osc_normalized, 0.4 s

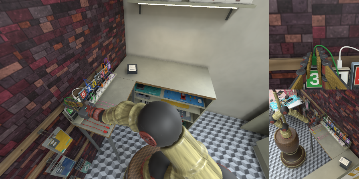R 610 276 226, 80 60 2, 60 -80 1, 11. Base. Camera 39 147 765, 58 -39 -71, -56 -83 0

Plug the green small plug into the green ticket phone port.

[-0.009, 0.002, -0.042, -0.004, 0.016, 0.008, 1.00, 0.000, 0.000, 0.000]
